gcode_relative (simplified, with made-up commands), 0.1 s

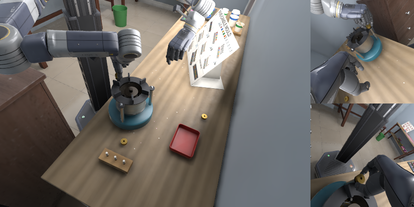R 342 -14 169, 0 0 -100, -99 17 0, 10, tips 17 29 124, 15 64 125, 7 45 63, -10 43 56, -22 42 51. L 386 235 192, 0 0 -100, -26 97 0, 21, tips 15 -22 124, 15 -72 125, 6 -44 74, -10 -40 66, -21 -39 59. Base. Camera 847 -221 649, -48 41 -77, 55 83 10

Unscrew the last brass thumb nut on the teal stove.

T1 G91 G1 X0.8 Y0.5 Z0.0 A0.1 B0.1 C-0.2 S0.0
T1 M100 (thumb) -0.1 -10.0 3.0
T1 M100 (index) -2.0 11.0 4.0
T2 G91 G1 X0.0 Y0.0 Z0.0 A0.0 B0.0 C0.0 S20.4
